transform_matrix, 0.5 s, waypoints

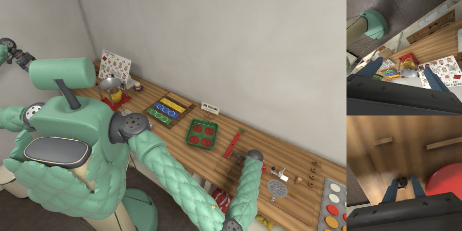R 164 -850 25, 0 0 -100, 90 -43 0, 36. L 519 639 424, 12 -41 -91, 96 29 0, 110. Base. Camera -454 -516 1098, 70 13 -70, 17 -99 -1
right matrix: 0.431 0.902 0.000 0.164 0.902 -0.431 -0.002 -0.850 -0.002 0.001 -1.000 0.025; gripper: 0.036
left matrix: -0.259 0.959 0.119 0.519 0.867 0.285 -0.408 0.639 -0.425 -0.002 -0.905 0.424; gripper: 0.110
base: 0.000 0.000 0.000

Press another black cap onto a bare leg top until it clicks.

right matrix: 0.439 0.898 -0.001 0.164 0.898 -0.439 -0.003 -0.850 -0.003 0.000 -1.000 0.025; gripper: 0.002
left matrix: -0.259 0.958 0.119 0.519 0.867 0.285 -0.408 0.639 -0.425 -0.003 -0.905 0.424
